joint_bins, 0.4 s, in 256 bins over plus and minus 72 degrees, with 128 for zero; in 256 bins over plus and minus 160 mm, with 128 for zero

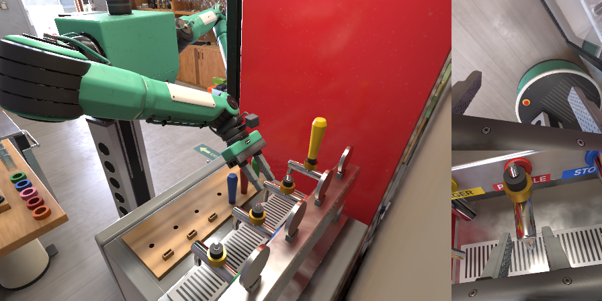R joints 103 35 -120 116 -137 73 -71, 637 -175 1021, 68 -16 -72, -24 -97 0, 38. L joints 40 101 -91 130 -122 46 -109, 245 481 832, 1 -1 -100, 48 -88 1, 110. Torso joints 701. Base. Camera 780 -649 1431, -39 74 -55, 88 47 -1

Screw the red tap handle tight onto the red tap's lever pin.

133 128 135 131 154 129 119 92 128 128 128 128 128 128 128 255 128 128 128 128
